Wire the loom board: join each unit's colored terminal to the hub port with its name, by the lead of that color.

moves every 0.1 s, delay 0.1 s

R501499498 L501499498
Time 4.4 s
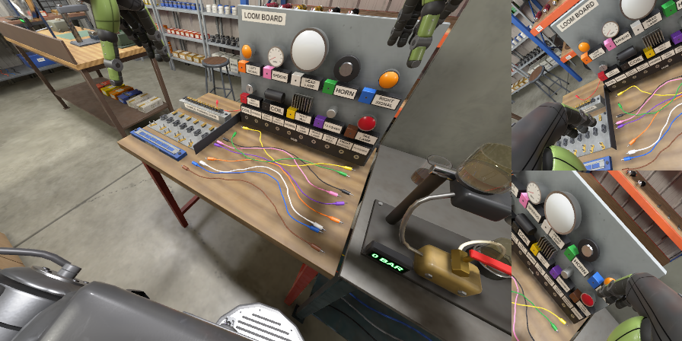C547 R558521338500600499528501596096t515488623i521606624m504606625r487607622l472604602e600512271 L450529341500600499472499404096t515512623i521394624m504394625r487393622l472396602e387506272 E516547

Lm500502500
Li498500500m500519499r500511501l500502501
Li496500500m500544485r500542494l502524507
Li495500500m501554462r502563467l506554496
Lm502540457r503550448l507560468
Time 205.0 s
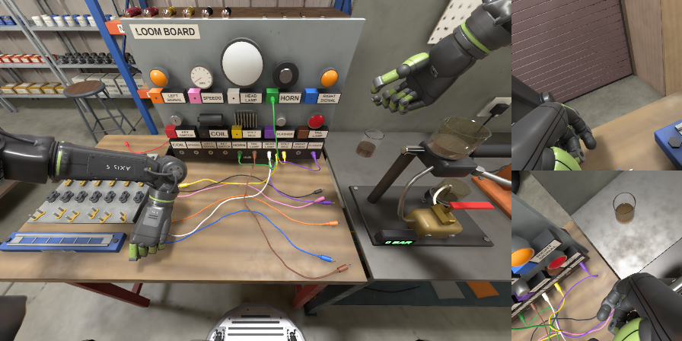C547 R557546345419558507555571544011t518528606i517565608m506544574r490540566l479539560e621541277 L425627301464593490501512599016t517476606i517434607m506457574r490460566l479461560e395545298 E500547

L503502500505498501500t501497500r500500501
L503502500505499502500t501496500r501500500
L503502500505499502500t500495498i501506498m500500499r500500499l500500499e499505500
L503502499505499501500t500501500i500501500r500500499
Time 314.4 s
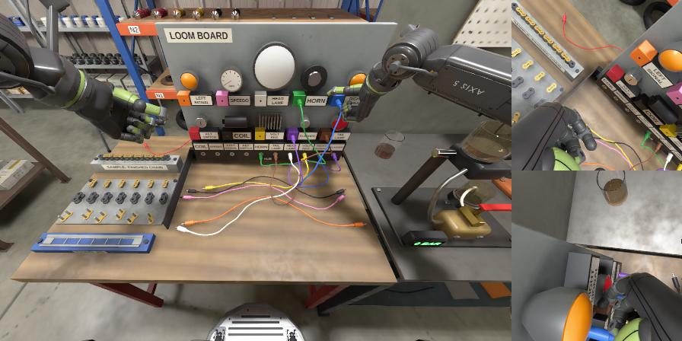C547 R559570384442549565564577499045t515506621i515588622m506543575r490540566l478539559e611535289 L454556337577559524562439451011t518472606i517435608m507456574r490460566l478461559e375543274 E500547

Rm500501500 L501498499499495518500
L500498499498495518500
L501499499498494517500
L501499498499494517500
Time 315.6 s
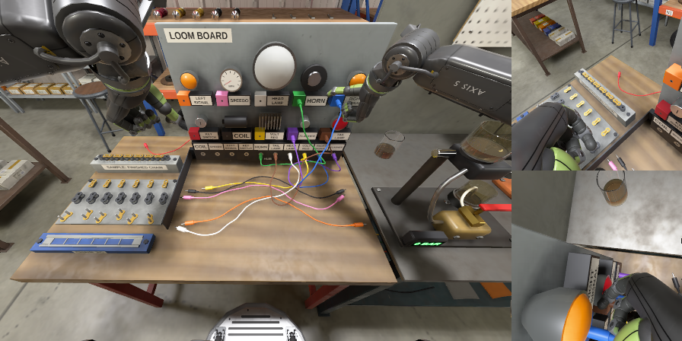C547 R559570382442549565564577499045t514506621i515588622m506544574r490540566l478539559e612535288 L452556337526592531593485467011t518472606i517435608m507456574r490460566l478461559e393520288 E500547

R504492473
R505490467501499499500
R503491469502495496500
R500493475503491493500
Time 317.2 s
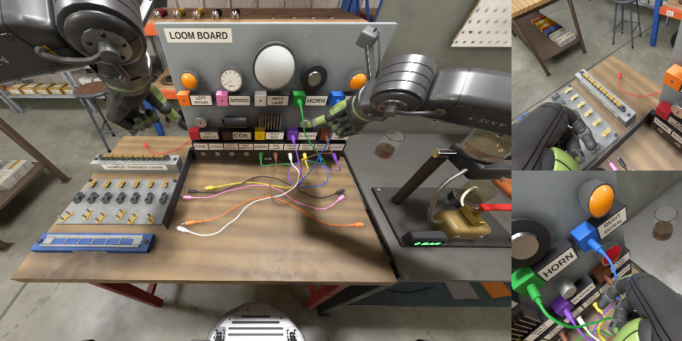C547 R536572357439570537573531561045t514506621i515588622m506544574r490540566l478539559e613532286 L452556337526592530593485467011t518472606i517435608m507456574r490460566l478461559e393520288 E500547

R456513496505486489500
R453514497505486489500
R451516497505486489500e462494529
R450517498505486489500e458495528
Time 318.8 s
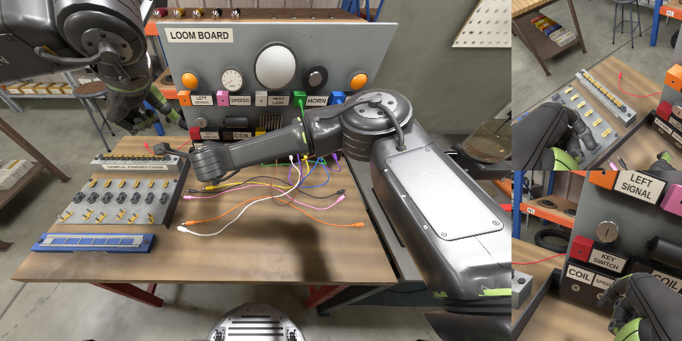C547 R456610355469593521511482598045t514506621i515588622m506544574r490540566l478539559e542548315 L452556337526592530593484467011t518472606i517435608m507456574r490460566l478461559e394520288 E500547

R477531498e480553495
R486526498e487544493 L502498499500500500500
R494517498e493526495
hold
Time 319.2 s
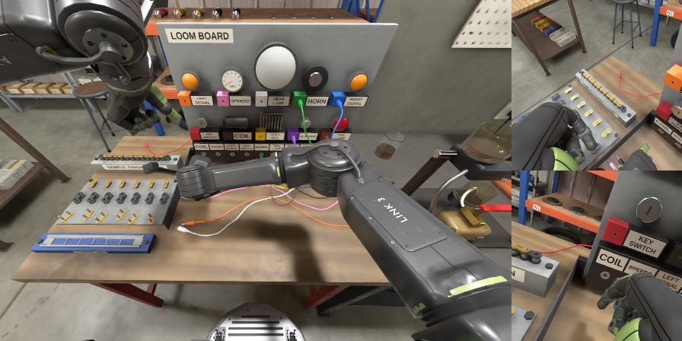C547 R448622354468592521511482598045t514506621i515588622m506544574r490540566l478539559e536566313 L453556337526592530593484467011t518472606i517435608m507456574r490460566l478461559e394520288 E500547

hold
hold
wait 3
R502498500
hold
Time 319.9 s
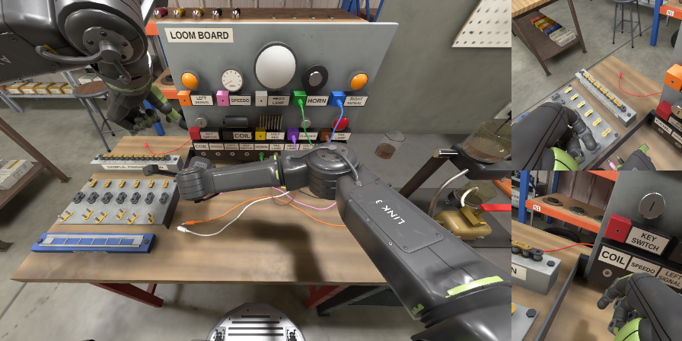C547 R448622355468592521511481598045t514506621i515588622m506544574r490540566l478539559e536566313 L453556337526592530593484467011t518472606i517435608m507456574r490460566l478461559e394520288 E500547

hold
hold
R499506493500501500500e498512497
R498511489e497520495
R499508491e498515496
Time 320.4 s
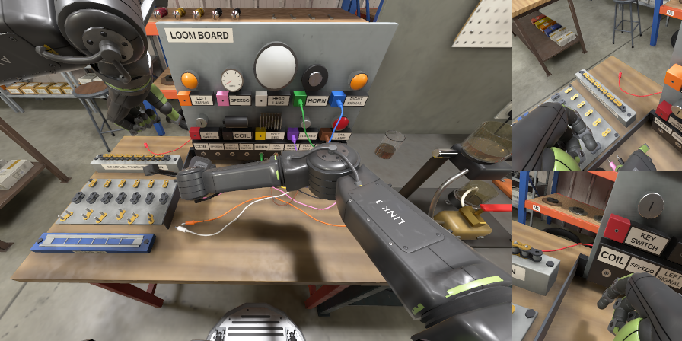C547 R447624353468592521512482598045t514506621i515588622m506544574r490540566l478539559e536570312 L453556337526592530593484467011t518472606i517435608m507456574r490460566l478461559e394520288 E500547

hold
hold
hold
R501499499
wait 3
R499501507e497506498
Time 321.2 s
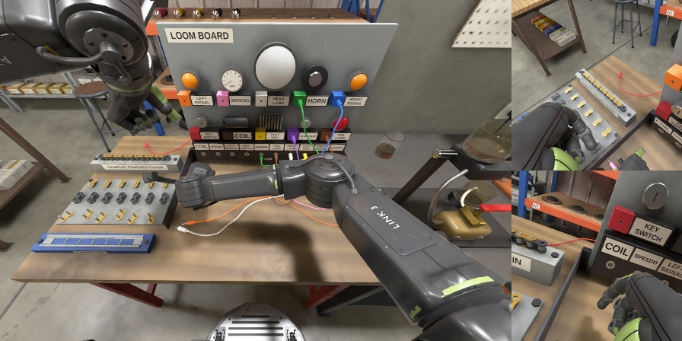C547 R447625352468592522512481598045t514506621i515588622m506544574r490540566l478539559e536572312 L453556337526592530593484467011t518472606i517435608m507456574r490460566l478461559e394520288 E500547

R498503514e495512496
R498504510e497513495 L502499499
R500504503500500500500e497507497
R501505499
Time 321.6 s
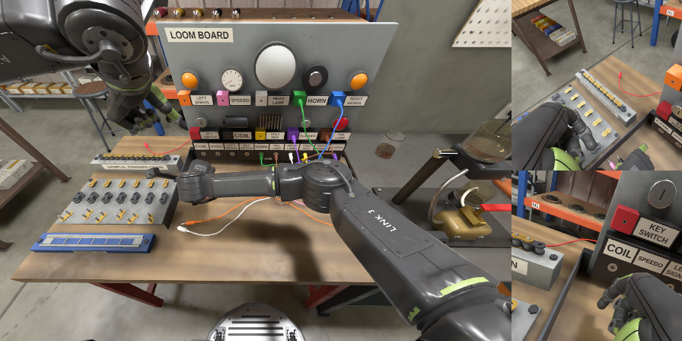C547 R446627356468592521512482598045t514506621i515588622m506544574r490540566l478539559e534576310 L453556337526592530593484467011t518472606i517435608m507456574r490460566l478461559e395520288 E500547

R501505499 L501499498
R501505498
R501505499
R502503504t499500500
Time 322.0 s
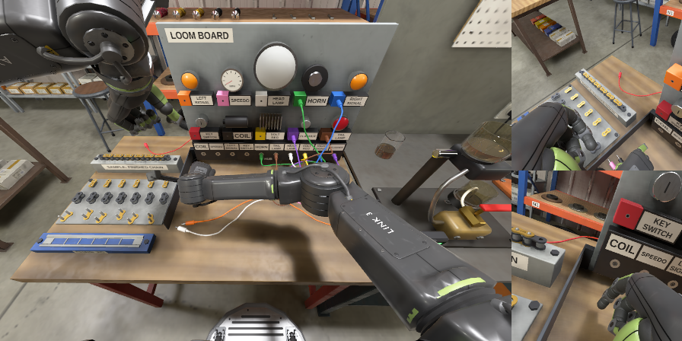C547 R446629356468592521512482598045t514506621i515588622m506544574r490540566l478539559e534577310 L453556337526592530593484467011t518472606i517435608m507456574r490460566l478461559e394520288 E500547

R502500508t500500501
R503499511t498500500
R502499509
R501499500t499501500
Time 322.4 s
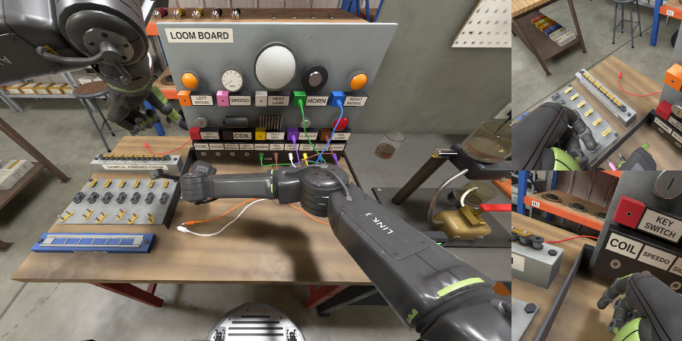C547 R446630360468592521512482598046t514505621i515588622m506544574r490540566l478539559e534577310 L453556337526592530593484467011t518472606i517435608m507456574r490460566l478461559e394520289 E500547

R498499489t499501500
R497499484t499500500
R496499484
R498499489
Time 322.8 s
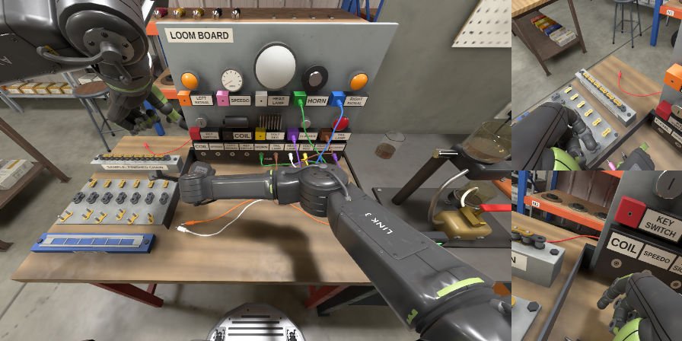C547 R445630356468592521512482598044t512507621i515588622m506544574r490540566l478539559e533577309 L453556337526592530593484467011t518472606i517435608m507456574r490460566l478461559e394520288 E500547

hold
Rt500499499
hold
Rt499500499
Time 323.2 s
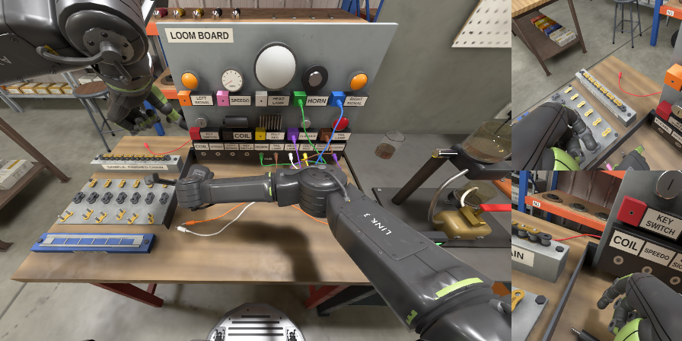C547 R445630354468592521512482598045t512506620i515588622m506544574r490540566l478539559e533577309 L453556337526592530593484467011t518472606i517435608m507456574r490460566l478461559e394520288 E500547

R501498499t503504497i500493490
R501495500t504512489i501488486
R501493501t504512487i501490488
R502492502t502509490i501491495
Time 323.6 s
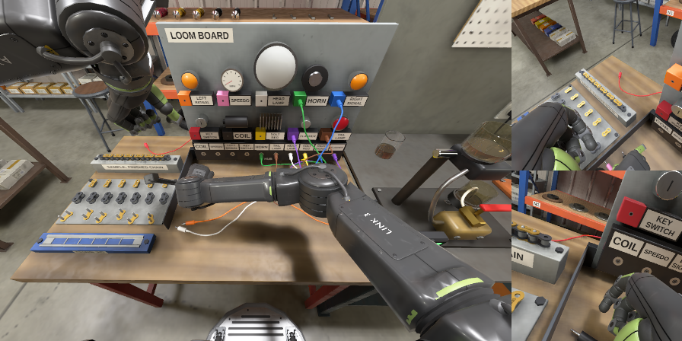C547 R445629355468592521512482598028t516517611i516576609m506544574r490540566l478539559e533576310 L453556337526592530593484467011t518472606i517435608m507456574r490460566l478461559e394520288 E500547

R502493501499500501500t501507496i501491499
R503497500498501501500t501509499i501494500
R504501498496502502500i501495500
R505502498495502502500t500499499i501497498m500500499
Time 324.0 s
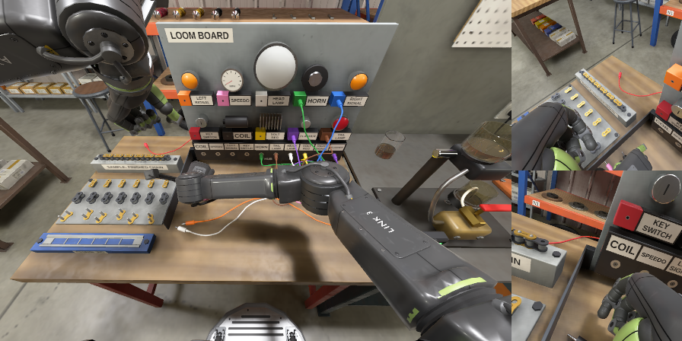C547 R446628355467593519514485598014t517527607i517568608m506544574r490540566l478539559e534576310 L453556337526592530593484467011t518472606i517435608m507456574r490460566l478461559e394520288 E500547

R505502498495502502500t500497500i500498500m500499500
R504502498496502502500t500501500
R504502498496502503500
R505502498495501503500t500502499i500497499
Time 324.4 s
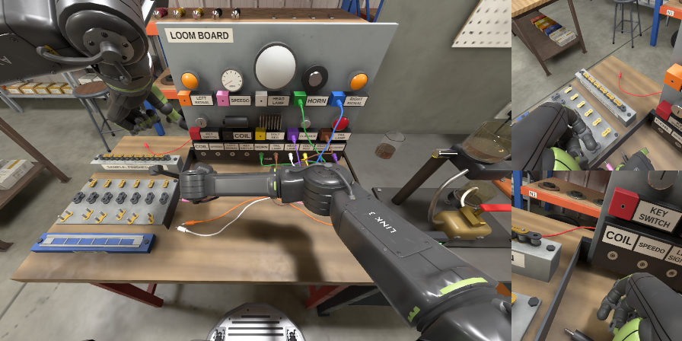C547 R447629354464592513517492598013t517527607i518566608m506543574r490540566l478539559e536577310 L453556337526592530593484467011t518472606i517435608m507456574r490460566l478461559e394520288 E500547

R505502498495501502500t500507497i501491496m500500498r500501498l500501498
R504501498496502502500t500501500i500500499m500501500r500501500l501500500
R504501497496502502500i499503501
Rr500500501l500500501
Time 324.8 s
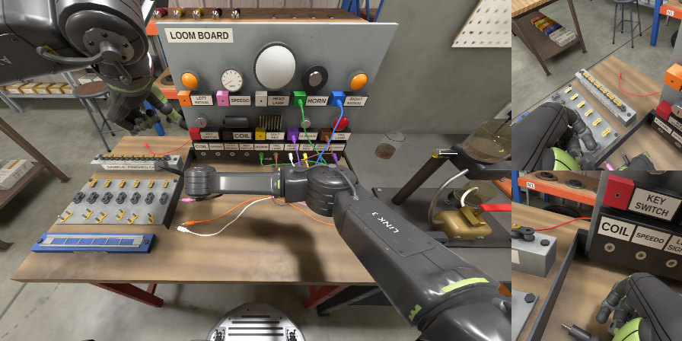C547 R448630353462592508520500598009t517529606i518564607m506544574r490540566l479539559e538578310 L453556337526592530593484467011t518472606i517435608m507456574r490460566l478461559e394520288 E500547

hold
hold
R500499499
R498500499500502500500
R497501499500503500500
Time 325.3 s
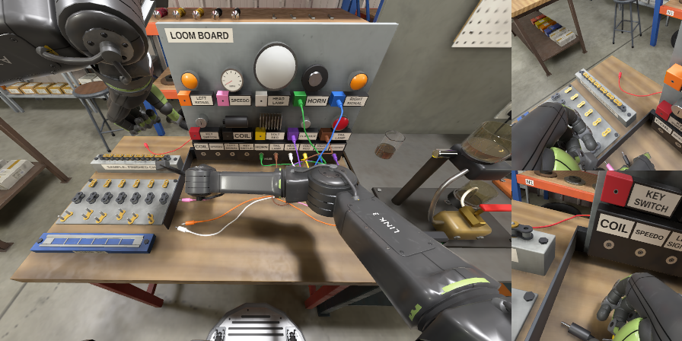C547 R448631353462592508521501598011t517528606i517565608m506544574r490540566l478539559e537578310 L453556337526592530593484467011t518472606i517435608m507456574r490460566l478461559e394520288 E500547

R496501499500503500500
R496501499501503500500
R496501500501503500500
R497502499500503500500
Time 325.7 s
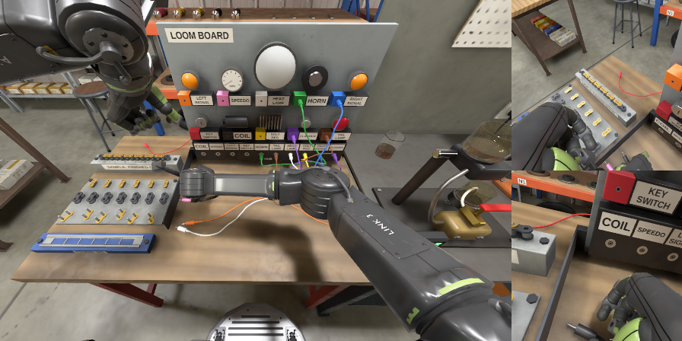C547 R446632354462592510525500597011t517528606i517565608m506544574r490540566l478539559e534579309 L453556337526592530593484467011t518472606i517435608m507456574r490460566l478461559e394520288 E500547

R499503499
R501504499
R501504499
R501504499
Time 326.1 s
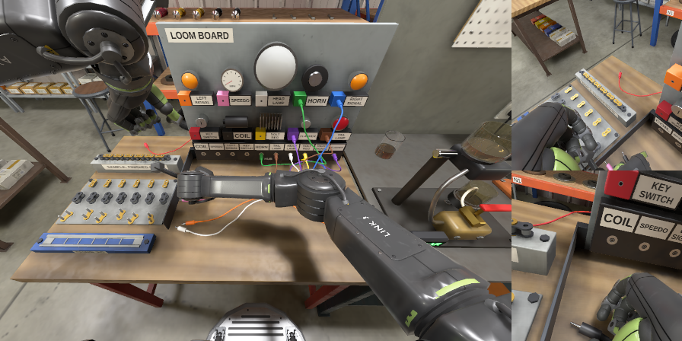C547 R446634354462592510527500596011t517528606i517565608m506544574r490540566l478539559e532580308 L453556337526592530593484467011t518472606i517435608m507456574r490460566l478461559e394520288 E500547

R501504499
R501504499
R501504499
R501499499
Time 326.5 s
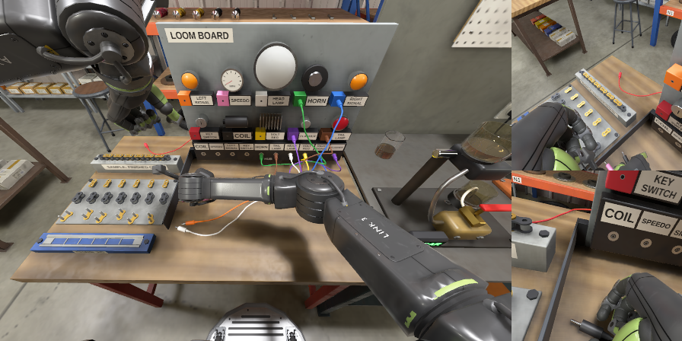C547 R446635354463592511527500596011t517528606i517565608m506544574r490540565l478539559e532580308 L453556337526592530593484467011t518472606i517435608m507456574r490460566l478461559e394520289 E500547

R501498498
Rr500500501
hold
hold
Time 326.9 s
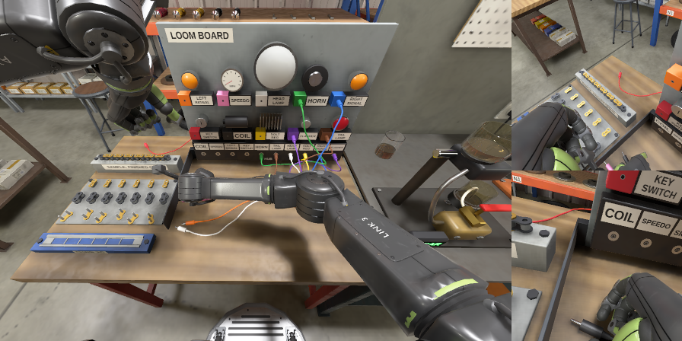C547 R446635354463592510527500596011t517528606i517565608m506544574r490540566l478539559e532580308 L453556337526592530593484467011t518472606i517435608m507456574r490460566l478461559e394520288 E500547

hold
hold
R500499499t501505500i501495500
hold
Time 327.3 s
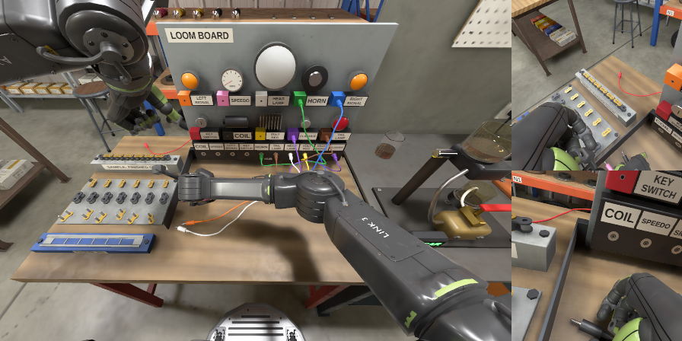C547 R446635354462592510527500596010t517529606i518564608m506544574r490540566l478539559e532580308 L453556337526592530593484467011t518472606i517435608m507456574r490460566l478461559e394520288 E500547

Rt500504500i500495500
Rt500502500i500495500
Ri501495500
Rt500502500i501495500
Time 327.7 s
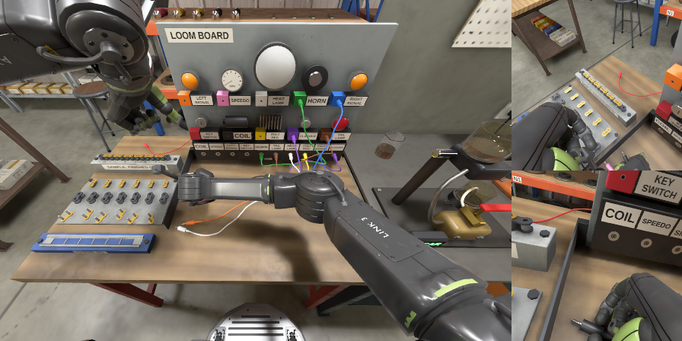C547 R445635354462592510527500596002t518534607i518558608m506544574r490540566l478539559e532580308 L453556337526592530593484467011t518472606i517435608m507456574r490460566l478461559e394520288 E500547

Ri500500499
Rt500501499i500498499m500500499r500500499
R501500499t500502498i500497498m500500497r500500497l501500498
hold
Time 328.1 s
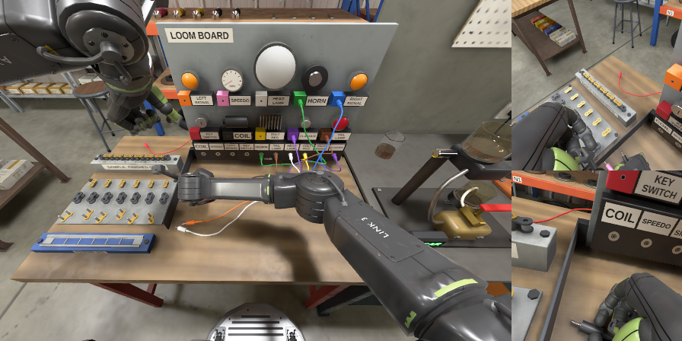C547 R445635354462592510527500596001t518534606i519557608m506544573r490540565l479539559e532580308 L453556337526592530593484467011t518472606i517435608m507456574r490460566l478461559e394520288 E500547

Rt501504498i501495498m500500497r500500497l501500497
Rt500502499i500496499m500500497r500500497
R501500499m500500497r500500497l500500498
Rm500500497r500501498l500501498
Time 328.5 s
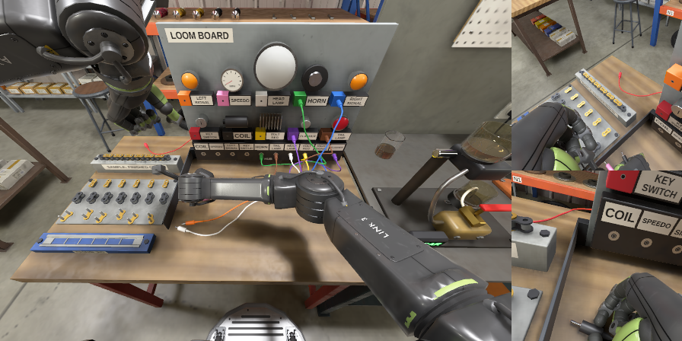C547 R445635354462592510527500596001t518534606i518557608m506544569r490540561l479539556e532580308 L453556337526592530593484467011t518472606i517435608m507456574r490460566l478461559e394520288 E500547

Rt500503499i501496498
Rm500500498r500501498l500501498
Rt500504498i501495497m500500497
Rt500505498r499501498l500501498
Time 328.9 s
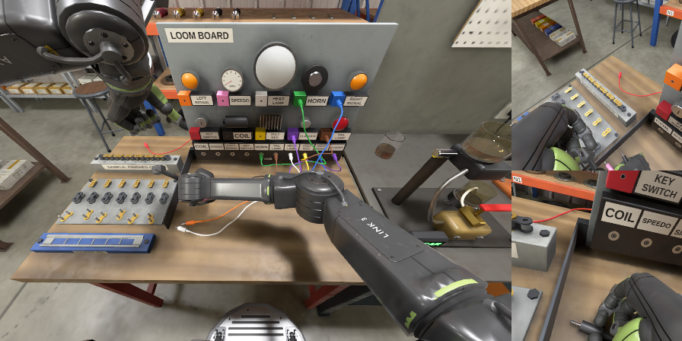C547 R445635354462592510527500596001t518534606i519556608m507544566r490541559l479541553e532580308 L453556337526592530593484467011t518472606i517435608m507456574r490460566l478461559e394520289 E500547

Ri501494497m500501498r499501498l500501498
Rt500506497m500501498
Rr500501498
hold
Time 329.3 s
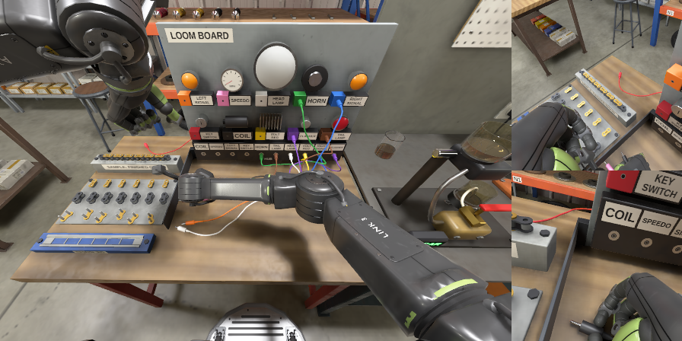C547 R445635354462592510527500596001t518534606i519556608m507545563r490542557l478542552e532580308 L453556337526592530593484467011t518472606i517435608m507456574r490460566l478461559e394520289 E500547

hold
hold
hold
R501493500
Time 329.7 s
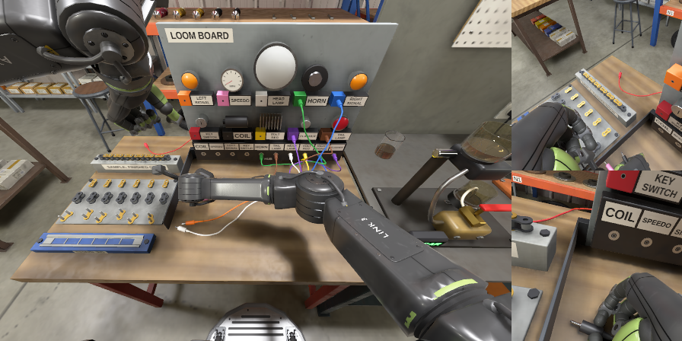C547 R445636354462592510527500596001t518534606i519556608m507545563r490543556l478542551e532580308 L453556337526592530593484467011t518472606i517435608m507456574r490460566l478461559e394520289 E500547

R502487501
R503487506t500505498
R504492509t501503499i501496498
R504500508t500502499m500499501r500500501l500499501
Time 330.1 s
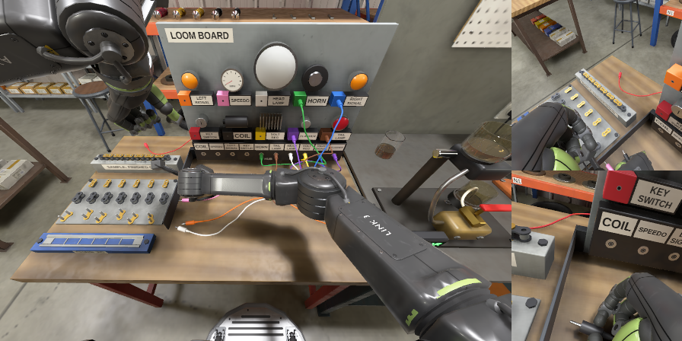C547 R446632356462592510527500596002t518534606i519556608m507545563r490543556l478542551e533578309 L453556337526592530593484467011t518472606i517435608m507456574r490460566l478461559e394520288 E500547

R503506504i500497498m500499502r500499502
R502506500m500499503r500499502l501499502
hold
hold
